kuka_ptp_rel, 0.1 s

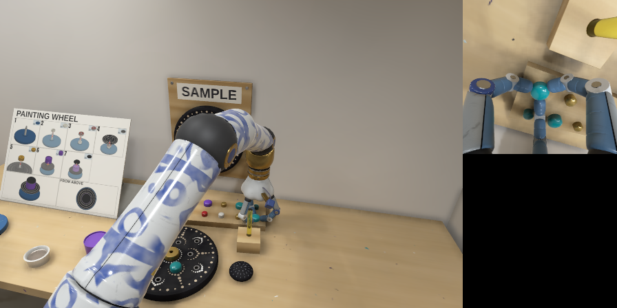R joints 13 50 16 69 -13 64 -96, 637 -47 817, -1 0 -100, -17 99 0, 24, tips 0 -20 132, 17 10 132, -18 10 132. Torso joints 434. Base. Camera -44 -263 1377, 82 36 -44, 41 -91 1

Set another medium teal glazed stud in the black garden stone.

GRIP(6.8)
SET_thumb({thumb_x 0.0, thumb_y 1.6, thumb_z -0.8})
SET_index({index_x -1.3, index_y -1.3, index_z -1.5})
SET_middle({middle_x 1.3, middle_y -1.3, middle_z -0.6})
